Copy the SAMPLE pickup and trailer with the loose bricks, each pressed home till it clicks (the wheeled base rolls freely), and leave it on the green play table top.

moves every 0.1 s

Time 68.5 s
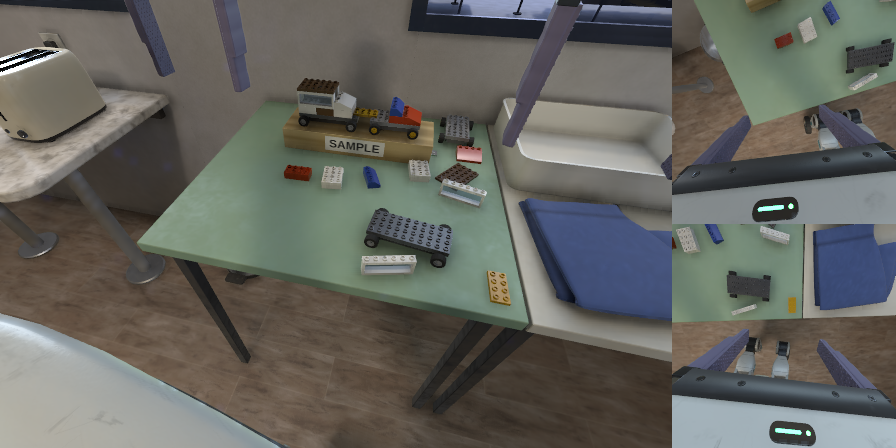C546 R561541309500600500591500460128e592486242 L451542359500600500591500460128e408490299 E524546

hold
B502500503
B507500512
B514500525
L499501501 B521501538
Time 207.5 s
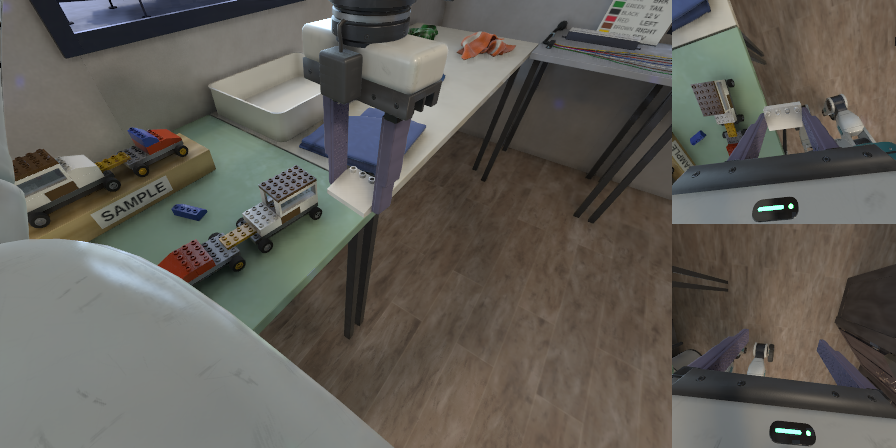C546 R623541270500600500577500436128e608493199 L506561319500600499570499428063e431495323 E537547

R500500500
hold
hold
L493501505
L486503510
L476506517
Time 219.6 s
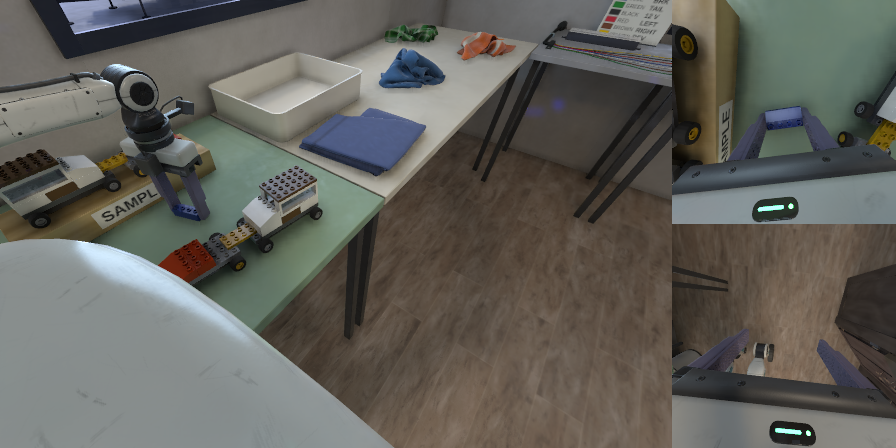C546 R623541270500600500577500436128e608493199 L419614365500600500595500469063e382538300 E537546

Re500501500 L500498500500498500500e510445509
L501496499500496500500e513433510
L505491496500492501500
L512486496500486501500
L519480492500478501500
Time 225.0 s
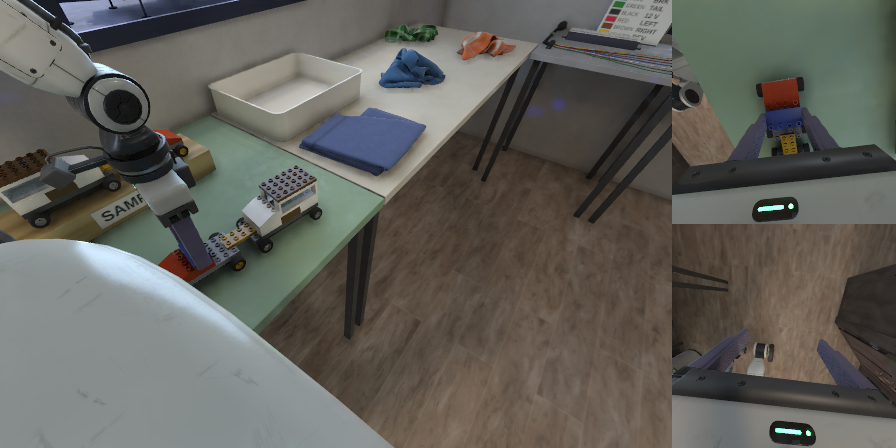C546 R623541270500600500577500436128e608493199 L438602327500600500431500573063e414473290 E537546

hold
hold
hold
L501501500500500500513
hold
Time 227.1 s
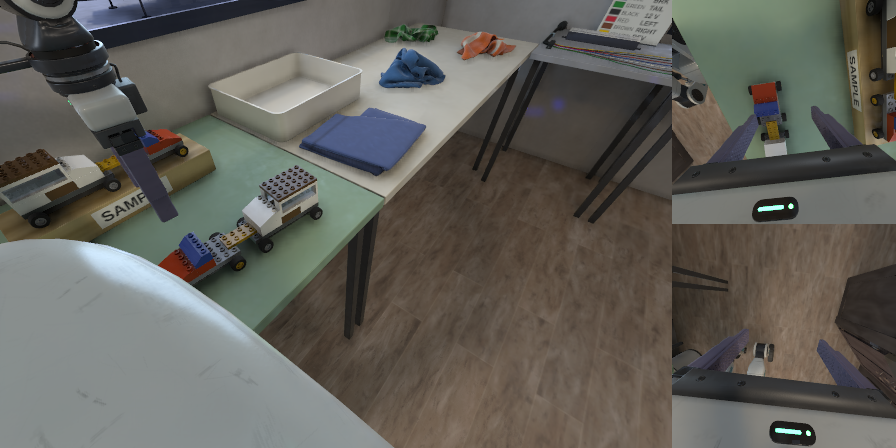C546 R623541270500600500577500436128e608493199 L428577334501600500432500573100e392484273 E537546

hold
hold
hold
hold
hold
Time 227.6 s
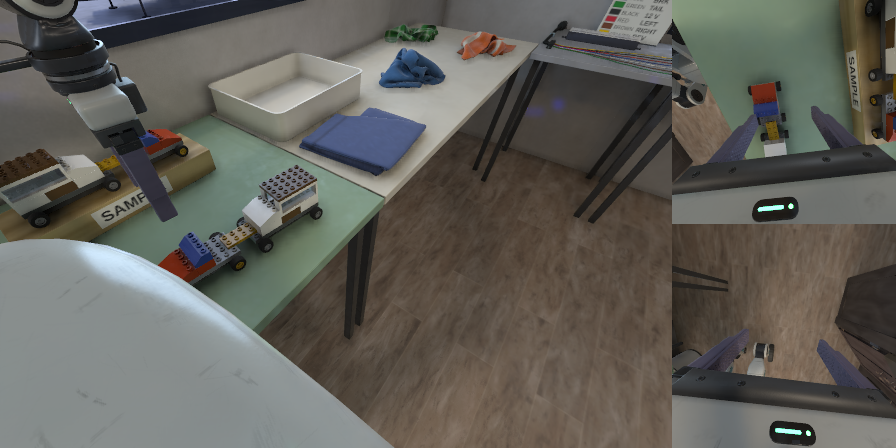C546 R623541270500600500577500436128e608493199 L428577334500600500432500573100e392484273 E537546

hold
hold
hold
hold
hold
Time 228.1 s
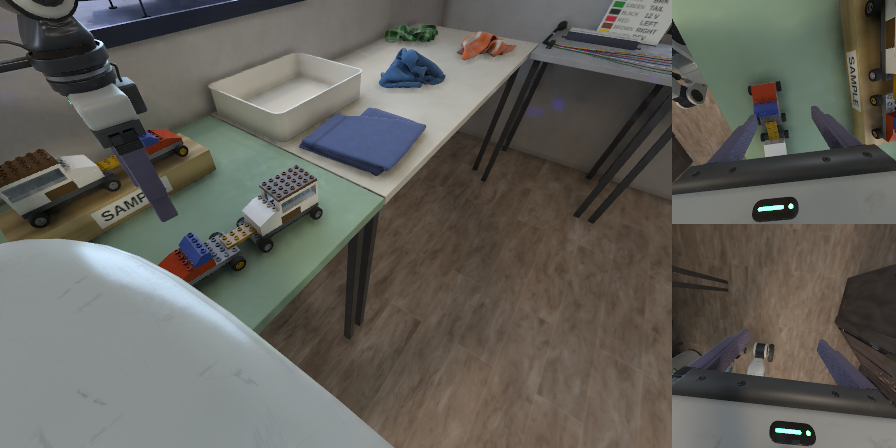C546 R623541270500600500577500436128e608493199 L428577334500600500432500573100e392484273 E537546

done
